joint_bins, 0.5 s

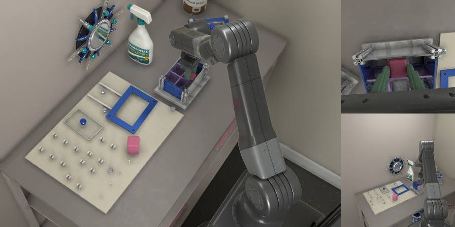R joints 29 56 70 0 55 -31, 543 -348 98, 0 0 -100, -3 100 0, 35. Torso joints 537. Base. Camera 78 642 1445, 26 -49 -83, -82 -57 8

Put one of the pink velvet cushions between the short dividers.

128 128 128 128 128 128 128 128 128 128 128
